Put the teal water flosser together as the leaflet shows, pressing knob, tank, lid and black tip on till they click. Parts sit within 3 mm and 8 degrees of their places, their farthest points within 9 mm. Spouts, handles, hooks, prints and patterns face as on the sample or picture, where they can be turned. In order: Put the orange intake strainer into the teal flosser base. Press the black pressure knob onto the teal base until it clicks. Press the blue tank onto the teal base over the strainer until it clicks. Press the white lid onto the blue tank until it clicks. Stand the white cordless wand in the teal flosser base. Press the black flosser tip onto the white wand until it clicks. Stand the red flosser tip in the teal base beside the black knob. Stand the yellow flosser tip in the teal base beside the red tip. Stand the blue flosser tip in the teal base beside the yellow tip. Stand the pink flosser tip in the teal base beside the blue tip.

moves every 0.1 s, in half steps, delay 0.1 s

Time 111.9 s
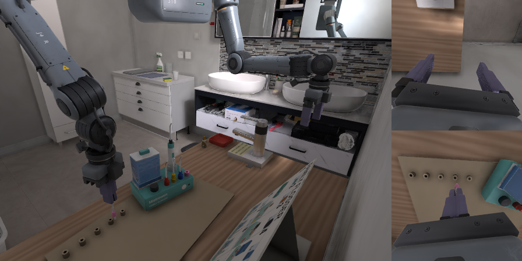C523 R442603370500600500537500593003e397476389 L614577450500600500576500565094e553529516

R508450506500468500500
R516456512500466500500
R526462518500464500500
R532468525500464500500
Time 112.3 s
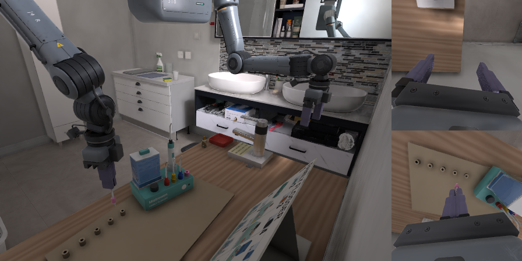C523 R444591372500600500515500599003e393470389 L614577450500600500576500565094e553529516

R535472529500464500500
R537474531502464500500e512494490
R537476531500464500500e518496488
R539474531500464500500
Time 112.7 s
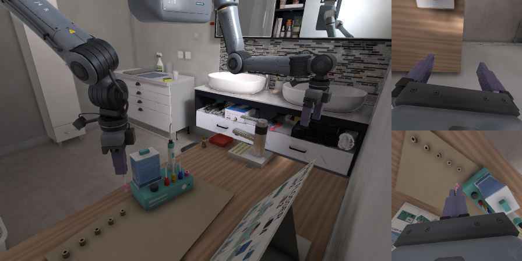C523 R453584378500600500483500599003e395468387 L614577450500600500576500565094e553529516

R539474533500464500500
R537474531500464500500
R537474531500464500500
R537474531500466500500
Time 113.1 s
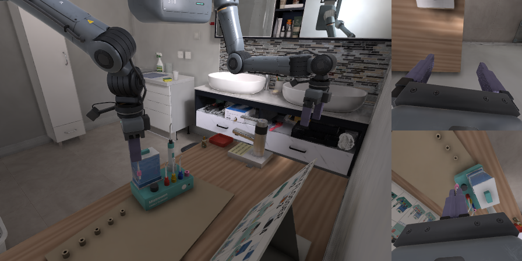C523 R460579385500600500459501591003e398468386 L614577450500600500576500565094e553529516

R539474531502466500500
R539474531502464500500
R537476531500464502500
R537476531500464500500
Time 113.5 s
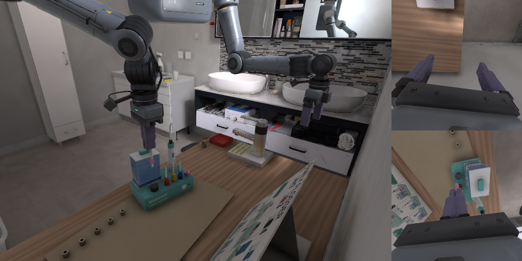C523 R469573391500600500436500577003e404469383 L614577450500600500576500565094e553529516

R539474531500464500500
R537474531500464500500
R539474531500464500500
R537474531500464500500e548496485
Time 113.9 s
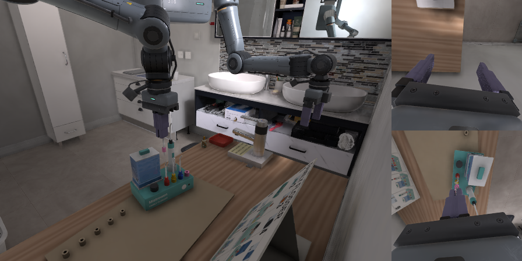C523 R479566399500600500415500553003e414471380 L614577450500600500576500565094e553529516

R537474531500464500500e556482481
R539474531500464500500e560472479
R537474531500464500500e566468483
R535478531500464500500e562472487
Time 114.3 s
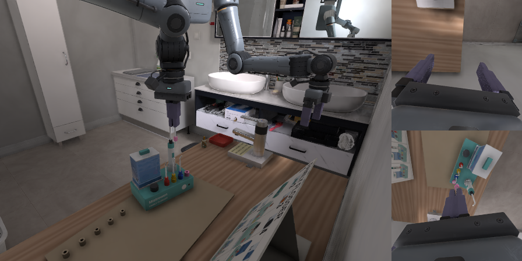C523 R487560406501600500404501527003e427466375 L614577450500600500576500565094e553530516

R532490527502464500500
R526504520502464500500
R516524512500464500500
R506540506500466500500
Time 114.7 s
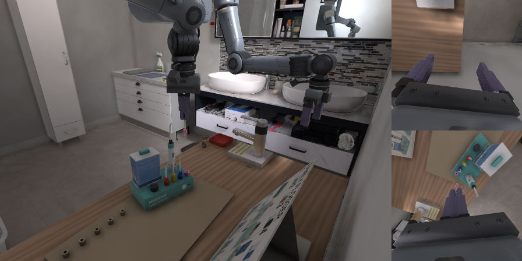C523 R494559411500600500400500499003e436466374 L614577450500600500576500565094e553530516

R502552502500466500500
R500556500500464500500
R500558500500464500500
R500558500500464498500
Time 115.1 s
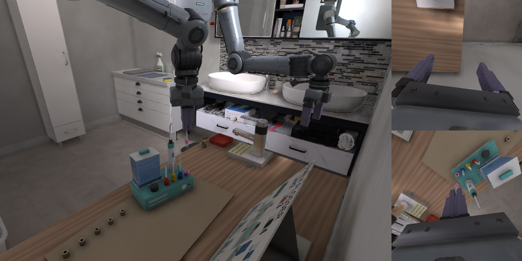C523 R494571411500600501404500471003e438472376 L614577450500600500576500565094e553530516

R500556498498464498500
R498556498498464500500e514518506
R500552500500470500500
R500546500500476500500
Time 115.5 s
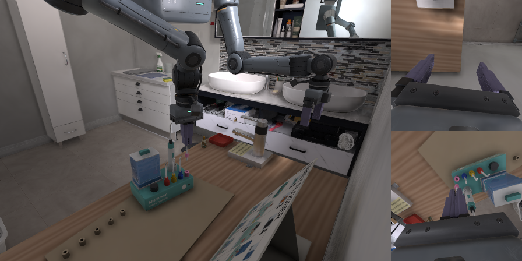C523 R494583411500600500414500449003e440476377 L614577450500600500576500565094e553529516

R500534500500486500500
R500520502500494498500
R500508500
hold
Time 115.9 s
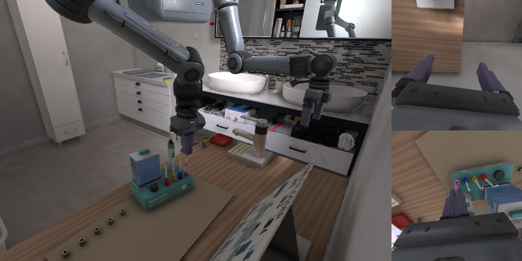C523 R494591411500600500421500439003e442479378 L614577450500600500576500565094e553529516

hold
hold
R498504500
R498508500
R500512500
